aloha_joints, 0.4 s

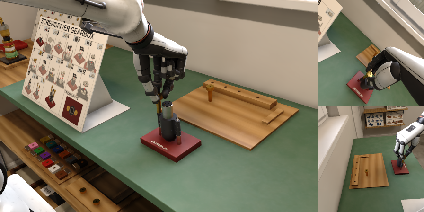R joints 13 -13 126 17 43 -55, 524 -21 149, 0 2 -100, 97 23 0, 12, tips 15 50 175, 34 83 178, 8 84 177, -14 60 80, -31 60 73. Torso joints 391. Base. Camera -20 -633 566, 58 65 -49, 71 -70 -8
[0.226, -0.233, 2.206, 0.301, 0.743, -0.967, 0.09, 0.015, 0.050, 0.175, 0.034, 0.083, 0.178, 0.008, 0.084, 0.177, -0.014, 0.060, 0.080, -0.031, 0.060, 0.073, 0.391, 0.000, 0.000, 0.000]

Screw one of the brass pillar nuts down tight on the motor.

[0.092, -0.288, 2.254, -0.160, 0.617, -0.149, 0.00, 0.029, 0.075, 0.166, 0.030, 0.068, 0.172, 0.008, 0.072, 0.171, -0.015, 0.061, 0.080, -0.030, 0.059, 0.073, 0.391, 0.000, 0.000, 0.000]
